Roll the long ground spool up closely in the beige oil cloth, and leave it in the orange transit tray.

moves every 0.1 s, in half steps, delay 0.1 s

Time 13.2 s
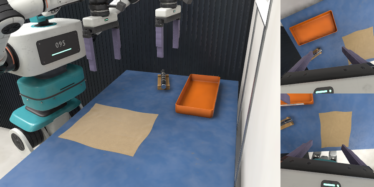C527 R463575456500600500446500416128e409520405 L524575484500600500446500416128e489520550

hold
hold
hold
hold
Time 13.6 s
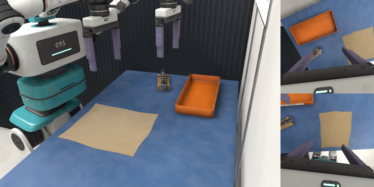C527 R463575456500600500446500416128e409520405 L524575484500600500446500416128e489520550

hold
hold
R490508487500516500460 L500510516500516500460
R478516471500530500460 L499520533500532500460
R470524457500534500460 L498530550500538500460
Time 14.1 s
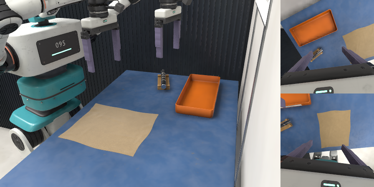C527 R462576454500600500439500421128e408520404 L524576487500600500439500421128e490520551

R463530450500536500500 L498536562500538500460
R457532444500536500460 L497540569500538500477
R456532442500534500460e444508454 L496540570501538502500e496526570
R456534442499534503460e445508458 L496540570501538502500
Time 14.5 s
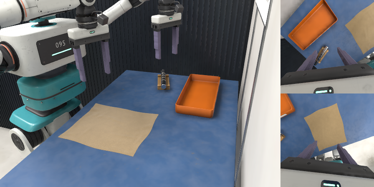C527 R453583443501600500420501440088e399522393 L523585500500600499419500442080e491526566

R456534442501536502460e446514460 L498540571500538500500
R458534441500536500460e443518460 L498542571502538499500
R458534441498534501478e442518465 L497544569503538501500
R455534441499534503500 L497548565501538502500
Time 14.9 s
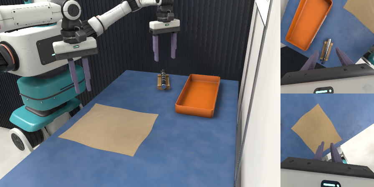C527 R443591430501600500407501464025e386525384 L523594516501600499405500468075e489534581

R458532441500534500500 L497550558501538502500
R458534441500534500500 L497550542502536499500
R456534442498536501500 L497546523502534499500
R456534442499536503500e439526480 L501536509501526502500
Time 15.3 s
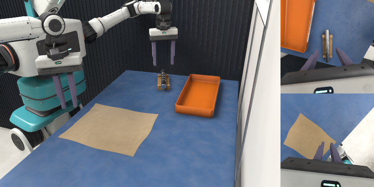C527 R433599415501600500400501494025e368533375 L522606527500600500400500500075e486545593

R458534441498534501500e437528484 L501522502500514500500
R459540443498534501500e441532487 L500510500
R460542449498536501500 L498504501500502500500
R473542463500536500500 L500500500
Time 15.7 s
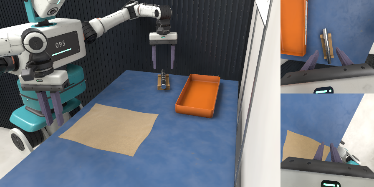C527 R423608403500600500402500521025e355540372 L522609528500600500400500507075e486546593

R485542479500532500500
R494532490498522501500
R498522497498512501500
R500512500500506500500
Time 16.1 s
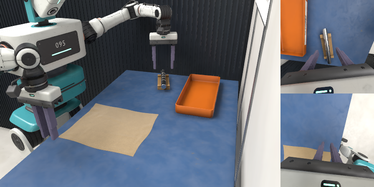C527 R421615400500600500407500537025e352544372 L522609528500600500400500507075e486546593

R498504501500502500500
hold
R500498500
hold
hold
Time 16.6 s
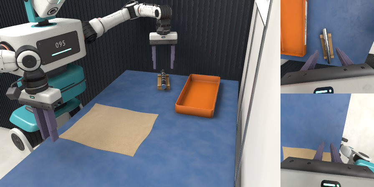C527 R421616400500600500408500539025e352544371 L522609528500600500400500507075e486546593

L500516500500500500480
L500534500
L500548500
L498552501
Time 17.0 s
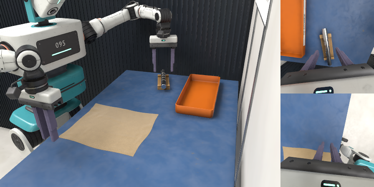C527 R421616400500600500408500539025e352544371 L522614527500600500400500507063e486547593

L498546501
L500538500
L500526500
L500516500
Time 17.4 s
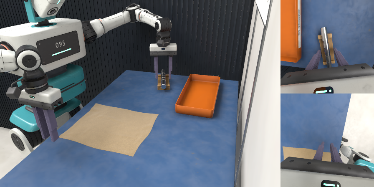C527 R421616400500600500408500539025e352544371 L522623528500600500400500507055e486550594

L500508500
hold
hold
L500500500500500500460
L500500500500500500460
L500500500500500500460
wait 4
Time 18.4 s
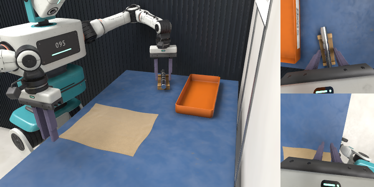C527 R421616400500600500408500539025e352544371 L522625528500600500400500507055e487551594

hold
L500500500500500500462
hold
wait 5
L498482497
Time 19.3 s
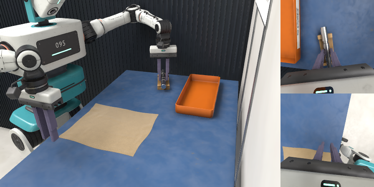C527 R421616400500600500408500539025e352544371 L522625528500600500400500507025e487551594

L493464492
R500500500 L484444477499504498500
L467436461502508499500
L450450439502508499500
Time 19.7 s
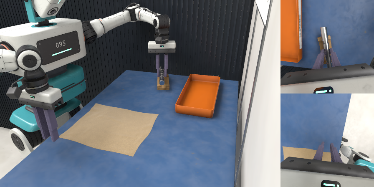C527 R421616400500600500408500539025e352544371 L519617524500600500400500509025e487549593

L436474424500508500500
L430490418498508501500
L429494417498508501500e521464438
L429494417498510501500e519460430
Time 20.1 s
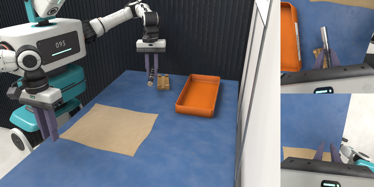C527 R421616400500600500408500539025e352544371 L505612508500600500401500515025e491543583

L429496417500510500500e519466423
L426496416500508500500e517470415
L428496415498508501500e511470409
L428496415498508501500e506472408
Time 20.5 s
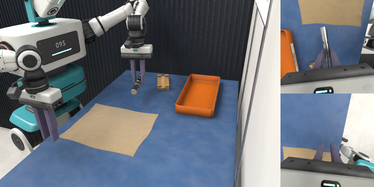C527 R421616400500600500408500539025e352544371 L489612490501600501402500521025e495535566

L429496417498508501500e499476405
L428496415498508501500e492482402
L430496414498508501500e487484401
L430498414497508499500e480490397
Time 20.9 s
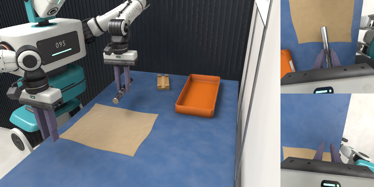C527 R421616400500600500408500539025e352544371 L473613471500600501404500528025e495530544

L430504418497508499500e475496401
L431516420498508501500e470504404
L435524422498508501500e468512407
L448528436498508501500e471516424
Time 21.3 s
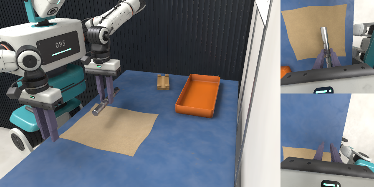C527 R421616400500600500408500539025e352544371 L458616453500600501406500534025e490529521

L460526449497508499500e477516442
L473518467e484514461
L482510478498502501500e488508477
L494504490
